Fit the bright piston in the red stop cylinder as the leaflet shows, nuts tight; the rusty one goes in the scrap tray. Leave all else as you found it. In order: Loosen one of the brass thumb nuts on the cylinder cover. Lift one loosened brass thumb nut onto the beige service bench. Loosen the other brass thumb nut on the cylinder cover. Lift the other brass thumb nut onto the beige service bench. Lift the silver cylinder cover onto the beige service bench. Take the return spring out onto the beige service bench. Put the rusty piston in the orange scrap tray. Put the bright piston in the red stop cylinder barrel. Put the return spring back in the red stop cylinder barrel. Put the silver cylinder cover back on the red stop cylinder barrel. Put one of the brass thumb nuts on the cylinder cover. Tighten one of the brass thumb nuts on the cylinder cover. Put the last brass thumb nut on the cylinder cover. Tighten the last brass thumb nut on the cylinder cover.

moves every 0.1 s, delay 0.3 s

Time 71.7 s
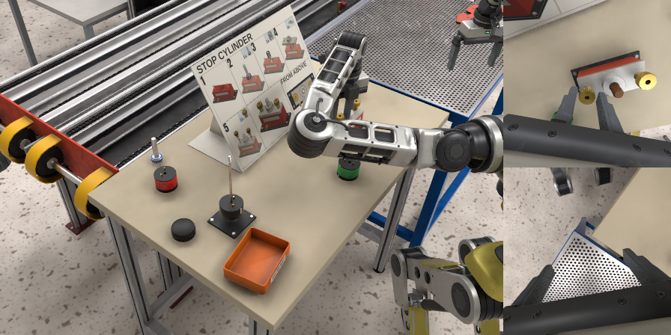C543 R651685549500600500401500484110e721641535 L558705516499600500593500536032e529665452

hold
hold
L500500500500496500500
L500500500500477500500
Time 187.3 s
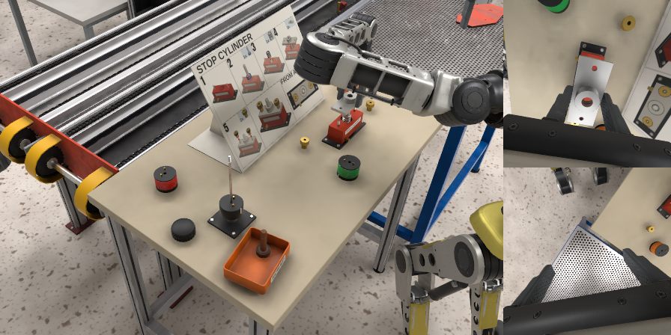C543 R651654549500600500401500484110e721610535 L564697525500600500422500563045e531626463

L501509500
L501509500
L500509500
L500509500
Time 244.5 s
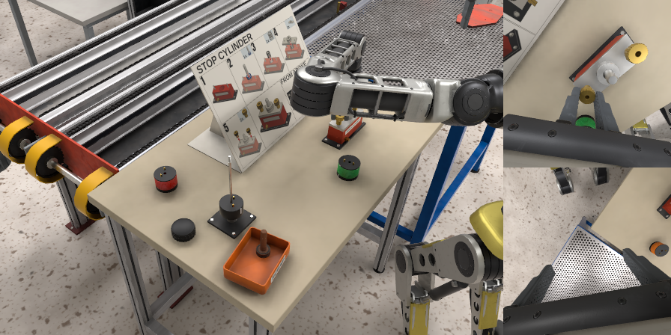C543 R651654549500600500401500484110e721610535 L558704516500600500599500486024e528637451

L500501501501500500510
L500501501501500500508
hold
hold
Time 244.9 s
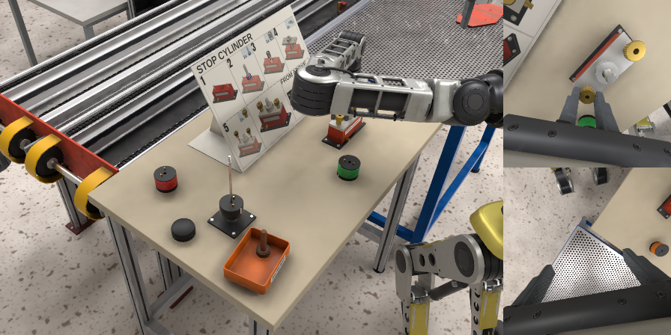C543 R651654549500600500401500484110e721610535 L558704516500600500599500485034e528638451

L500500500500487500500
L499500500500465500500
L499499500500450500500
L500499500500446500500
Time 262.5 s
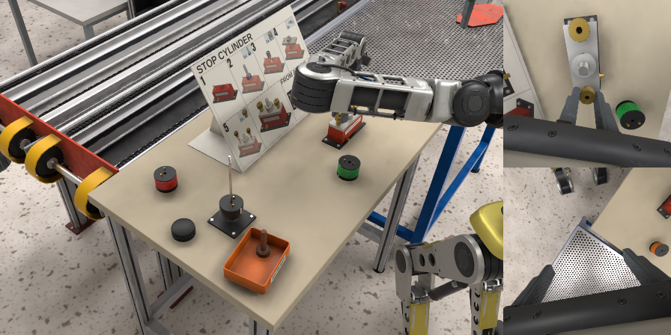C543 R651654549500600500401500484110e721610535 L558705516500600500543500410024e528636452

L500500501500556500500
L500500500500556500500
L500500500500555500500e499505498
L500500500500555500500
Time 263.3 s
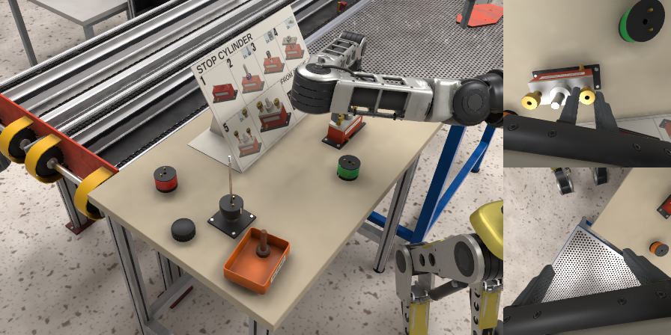C543 R651654549500600500401500484110e721609535 L558705516500600500403500476024e528636452

L499500500499555500500
L499500500500555500500e500501499
L499500500500555500500
L499500500500555500500e500502500
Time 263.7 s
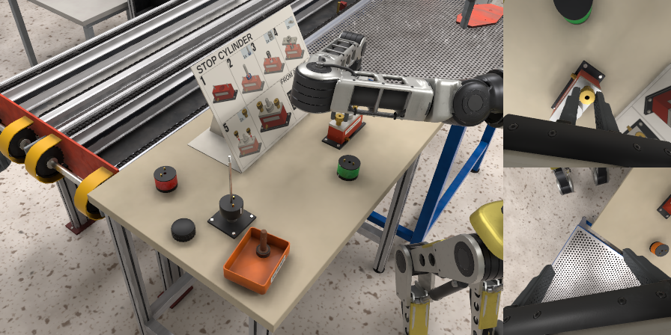C543 R651654549500600500401500484110e721610535 L558705516500600500417500556024e528636452

L499499500500555500500
L499499500500555500500
L499499501500555500500
L499499501500555500500e500501501
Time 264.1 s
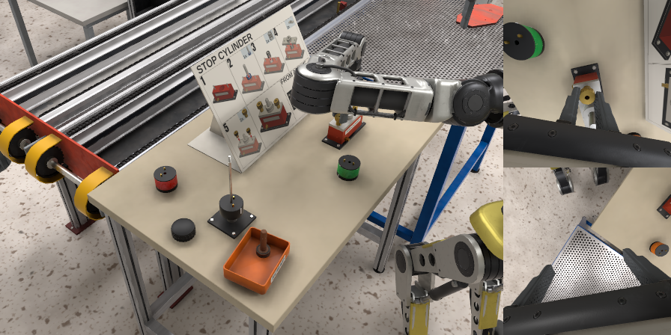C543 R651654549500600500401500484110e721609535 L558705516500600500476500597024e528636452

L499499501500556501500
L500500500500557500500
L501500500500556500500
L500500499500556500500
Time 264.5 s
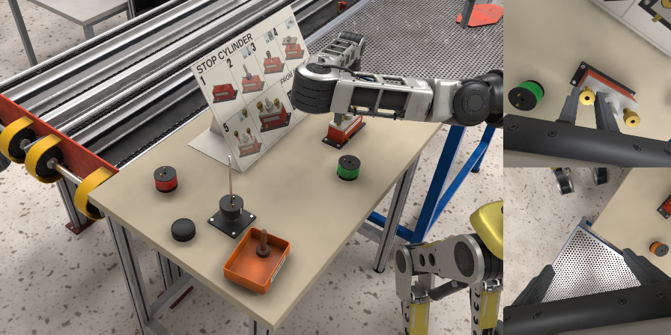C543 R651654549500600500401500484110e721610535 L557705516500600500555500584025e528636452

L500500500500557500500
L500500500500552500500e500502500
L500500499500533500500
hold
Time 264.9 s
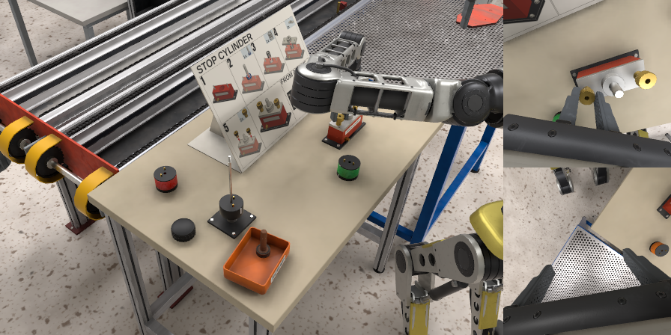C543 R651654549500600500401500484110e721610535 L558705516500600500599500515025e528636452

L499500500500502500500
hold
hold
L499500500500500500515
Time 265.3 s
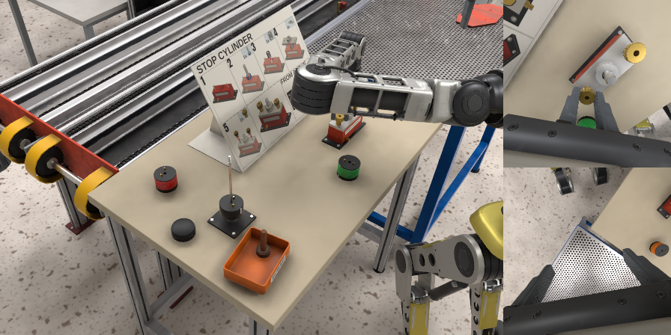C543 R651654549500600500401500484110e721610535 L558705516500600500599500486024e528637452

hold
hold
hold
hold
hold
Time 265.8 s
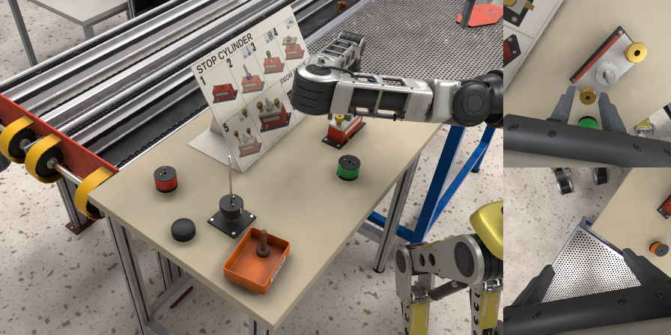C543 R651654549500600500401500484110e721610535 L557705516500600500599500486039e528637451

L500488500
L501474499499499500504
L505463497499493500500
L509458494500483501514
L517463489500468501500
L525472484500455500514
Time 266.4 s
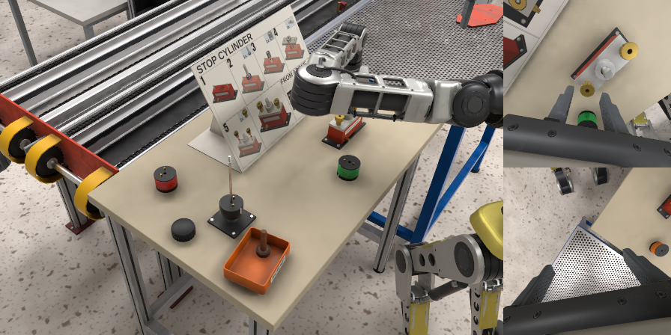C543 R651654549500600500401500484110e721610535 L558695516501600500600499490043e528636450

L528480482500449500500e500497499
L527486482499448500510e500495501
L524490484499453499500e501492501
L520492487500462499500e502490500
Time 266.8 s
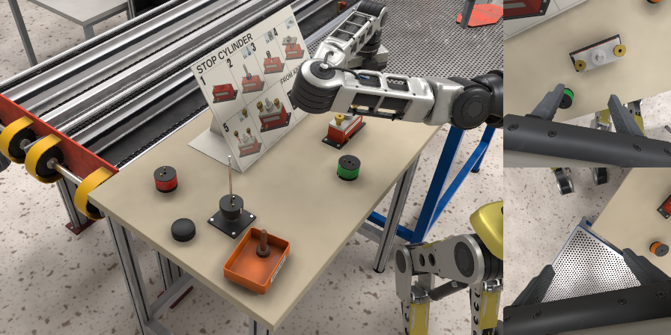C543 R651654549500600500401500484110e721610535 L569681508500600501582500558081e529633449

L512496492500478500500
hold
hold
hold
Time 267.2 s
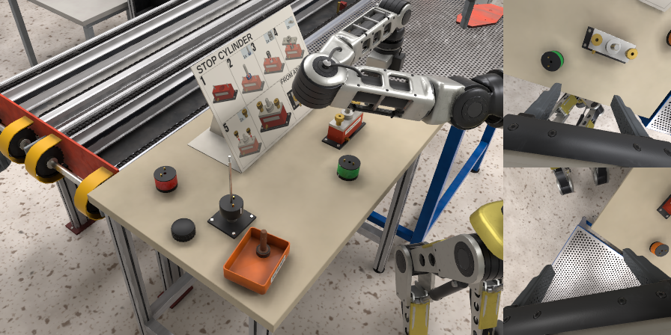C543 R651654549500600500401500484110e721609535 L576678504500600500548500588081e529630450

hold
hold
hold
hold
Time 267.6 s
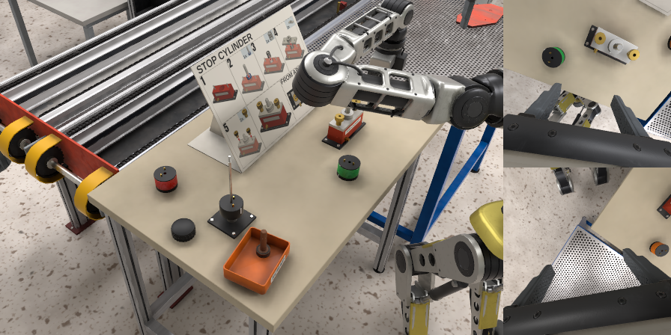C543 R651654549500600500401500484110e721609535 L576678504500600500548500588081e530630450

hold
hold
hold
hold
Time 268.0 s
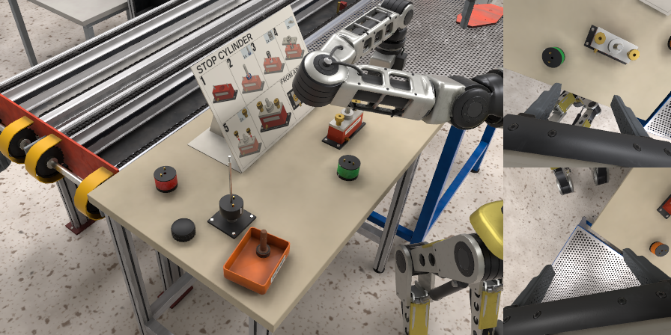C543 R651654549500600500401500484110e721609535 L576678504500600500548500588081e529630450

hold
hold
hold
hold
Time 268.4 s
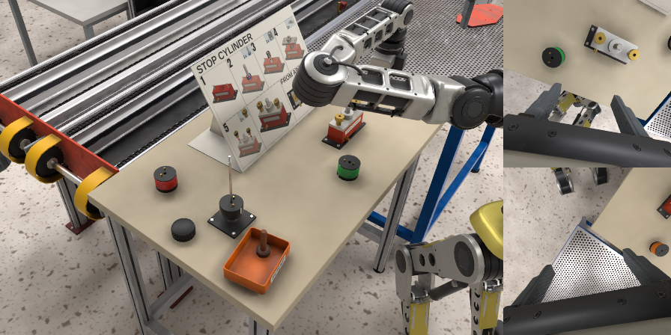C543 R651654549500600500401500484110e721609535 L576678504500600500548500588081e529630450

done
